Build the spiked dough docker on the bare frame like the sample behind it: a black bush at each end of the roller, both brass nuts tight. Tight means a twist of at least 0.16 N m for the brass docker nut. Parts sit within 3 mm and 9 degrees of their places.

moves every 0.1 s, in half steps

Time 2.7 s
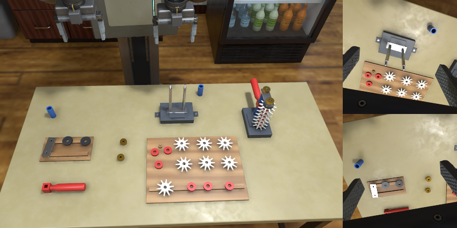C553 R430648440500600500600500510110e367581444 L503652444500600500600500510110e564580461

hold
R500496500 L500496500
R500484500e500484500 L500484500e500484500
R500466500e500466500 L500466500e500466500
R501452502e500452500 L498452501e500452500
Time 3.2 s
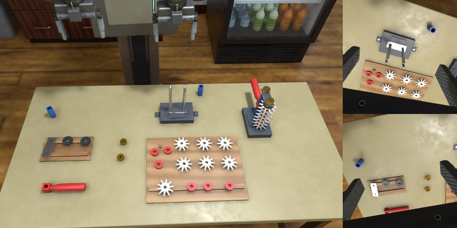C553 R430644440500600500600500510110e367578444 L503649444500600500600500510110e564576461

R500444503e501448504 L500444503e498448504
R500444500e501450504 L501444502e498450504
R500452500e500456500 L500452500e501456502
R500458500e500458500 L500458500e500458500
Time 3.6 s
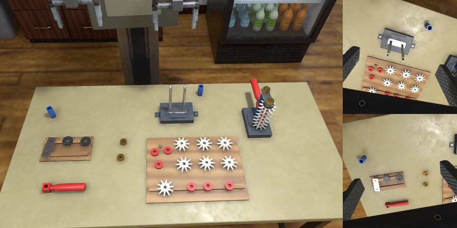C553 R430633440500600500600500510110e367568445 L503638444500600500600500510110e564566462

R500458500e500458500 L499458498e500458500
R500460500e500458500 L500460500e500458500
R500460500e499458498 L500460500e500458497
R500466500e499460496 L500464500e501460494
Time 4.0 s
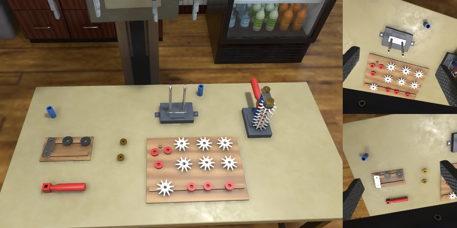C553 R430625440500600500600500510110e367559445 L503630444500600500600500510110e564558462

R500478500e498472494 L500478500e503472493
hold
hold
hold
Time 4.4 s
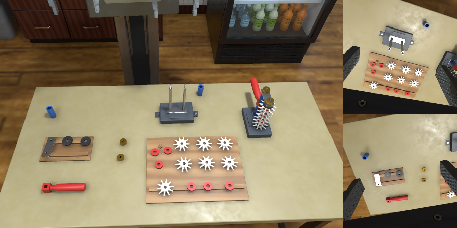C553 R430623440500600500600500510110e367556444 L503627444500600500600500510110e564554461

hold
hold
B501500501
B509500511
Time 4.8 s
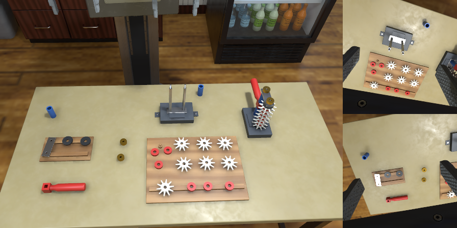C553 R430622440500600500600500510110e367556444 L503627444500600500600500510110e564554461

B524501528
L504502495 B539502546
R510504486 B547502554
L509504489 B546502552
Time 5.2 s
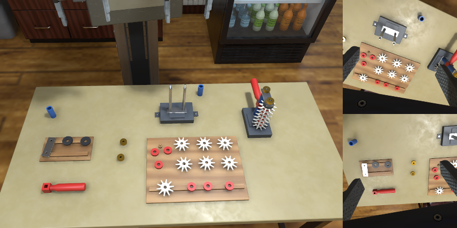C553 R442622423500600500598500521110e380556420 L515627436500600500598500521110e574554459

B537501543
B521501525
R490492517 L492494516
hold
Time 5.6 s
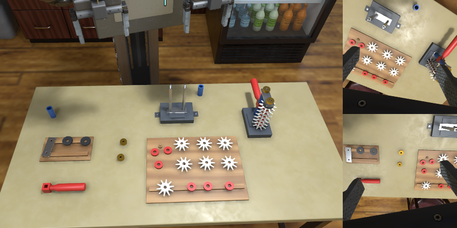C553 R454623411500600501596500529110e391556403 L525627429499600500596500529110e581554459

L492496506
hold
R504504492
hold
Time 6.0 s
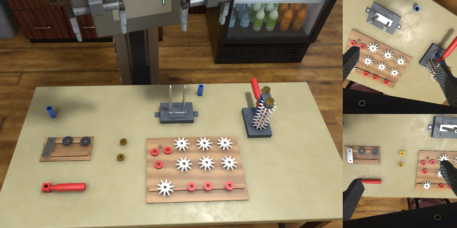C553 R453622412500600500596500529110e390556404 L524627430500600500596500529110e580554459

hold
hold
hold
hold
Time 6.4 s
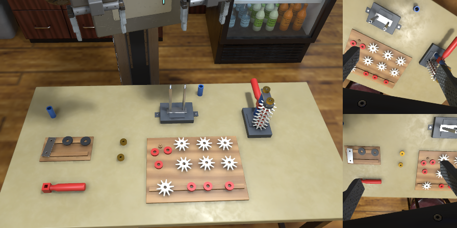C553 R452622412500600500596500529110e390556404 L524627430500600500596500529110e580554459

R491520491503506500460e487504499
R476540487506512501460e472510498
R460558482508522501460e457514501
R452568478511532502500e452514505
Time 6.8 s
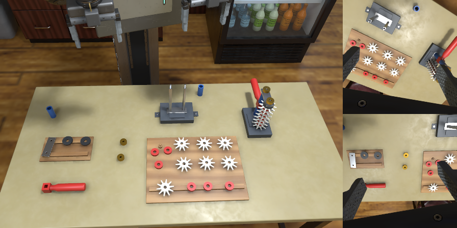C553 R448629410499600503598500521096e385557404 L524627430500600500596500529110e580554459

R450574474514536502460e452516505
R453576475514536502470e451534491
R453576475513536501500e449554477
R451576476513538498500e445566475
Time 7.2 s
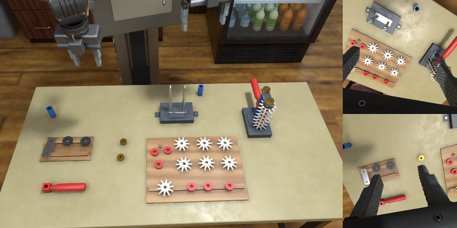C553 R438645405500599513600500496051e376564402 L524627430500600500596500529110e580554459

R450576474513536498500e442568480
R450576474513536498500e445570485
R451578476512536496500e443572492
R454576477512536496500
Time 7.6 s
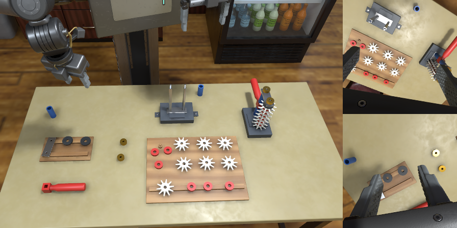C553 R428660400507597522595500470051e364578399 L524627430500600500596500529110e580554459

R454578477511536495500
R454578477511536495500
R457580477511536495500
R459582480511536492500
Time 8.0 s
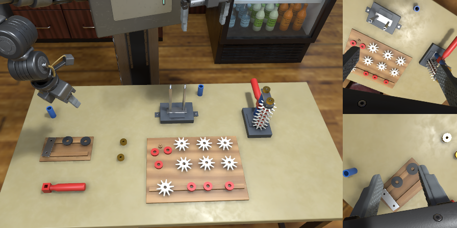C553 R419676395517595528585500447051e353593400 L524627430500600500596500529110e580554459

R462584481511538492500
R463584482509538491500
R467584484509536491500
R470586485507536490500
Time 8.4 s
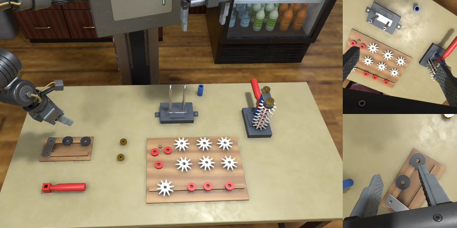C553 R412694391530591529568500427051e343607405 L524627430500600500596500529110e580554459

R476590487507536490500
R480588490507536490500
R488578494504526492500
R495560496501516494500
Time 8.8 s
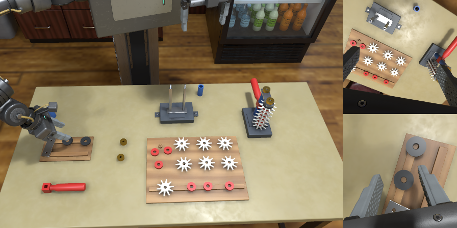C553 R407711389542587525550501413051e338618408 L524627430500600500596500529110e580554459

R500534500499508496500
hold
hold
hold
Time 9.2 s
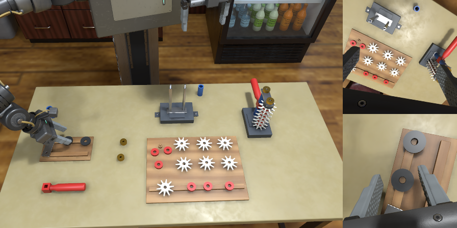C553 R407716389544586524547500412051e338621409 L524627430500600500596500529110e580554459

hold
R502500499
R502498499
hold
